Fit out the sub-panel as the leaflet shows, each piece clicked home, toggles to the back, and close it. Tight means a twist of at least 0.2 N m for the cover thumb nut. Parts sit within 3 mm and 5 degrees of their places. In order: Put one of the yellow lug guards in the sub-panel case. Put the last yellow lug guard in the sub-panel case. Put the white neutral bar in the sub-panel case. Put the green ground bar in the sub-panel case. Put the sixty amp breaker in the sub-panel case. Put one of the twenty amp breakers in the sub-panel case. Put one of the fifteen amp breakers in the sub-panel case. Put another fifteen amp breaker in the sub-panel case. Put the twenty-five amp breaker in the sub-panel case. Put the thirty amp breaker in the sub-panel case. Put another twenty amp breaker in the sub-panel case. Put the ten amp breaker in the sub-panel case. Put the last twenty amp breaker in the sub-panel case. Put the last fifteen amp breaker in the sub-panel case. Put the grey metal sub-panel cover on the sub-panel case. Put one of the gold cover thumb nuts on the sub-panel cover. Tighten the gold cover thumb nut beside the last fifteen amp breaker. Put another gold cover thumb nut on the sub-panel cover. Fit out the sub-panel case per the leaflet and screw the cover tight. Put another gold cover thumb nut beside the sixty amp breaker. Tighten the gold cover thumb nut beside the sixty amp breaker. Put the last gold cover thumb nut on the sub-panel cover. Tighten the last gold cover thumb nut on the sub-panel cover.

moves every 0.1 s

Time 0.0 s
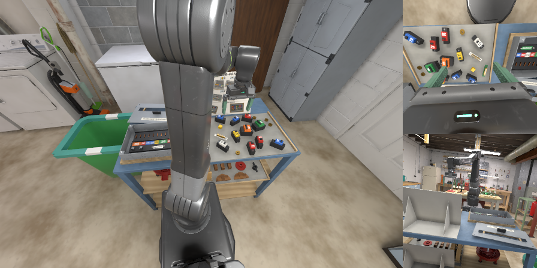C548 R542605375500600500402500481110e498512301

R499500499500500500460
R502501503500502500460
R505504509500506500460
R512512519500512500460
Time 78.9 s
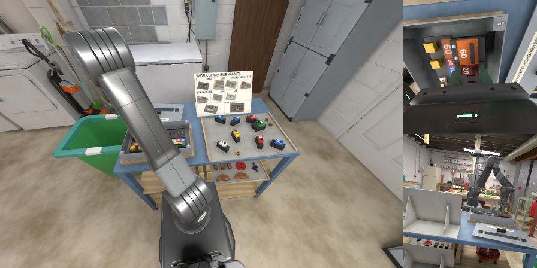C548 R413652383500600500486500599039e448530325

hold
hold
hold
hold
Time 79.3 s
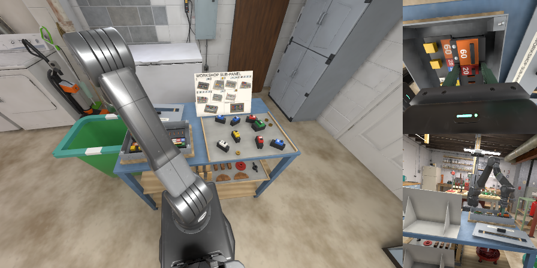C548 R413652383500600500486500599053e448530325

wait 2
R501492499
R501484499
R501474499
R503469500
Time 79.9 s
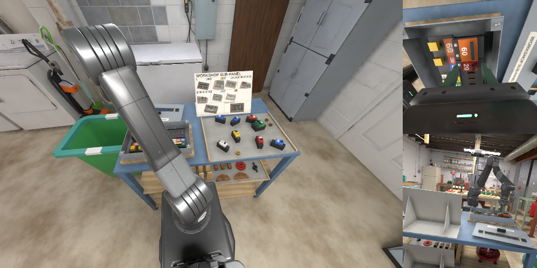C548 R413646383500600500486500599053e450528323

R511474502500498500500
R521485505500495500500
R534493511500492500500
R546498515500489500500
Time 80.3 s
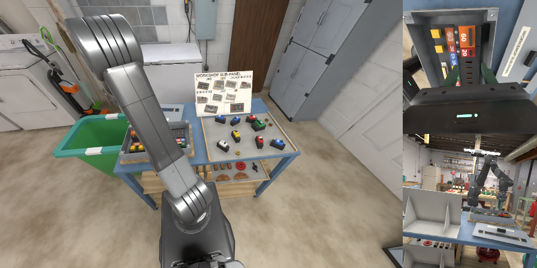C548 R421638386500600500479500598053e457524321

R555499517500487500500
R560499518500486500500
R561500519500486499500
R561500520500486499500
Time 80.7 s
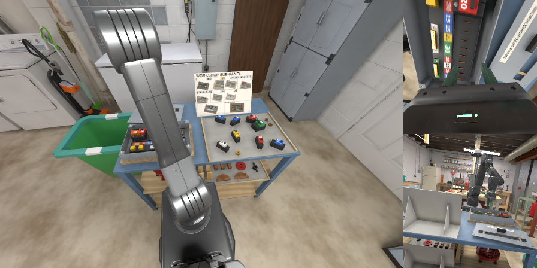C548 R446638395500600500459500591053e467523325

R561499519500485500500
R561499519500485500500
R560499519500486499500
R560500519501486499500
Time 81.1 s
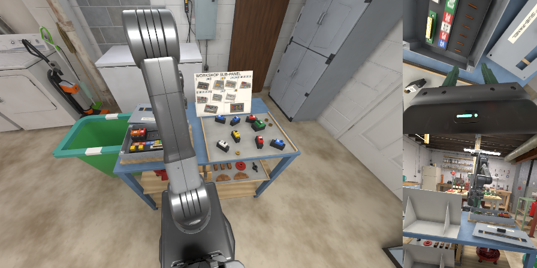C548 R472638404500600499440500580053e477523330

R561500519501486499500
R561499519500486499500
R560499519500485500500
R560500519500485500500
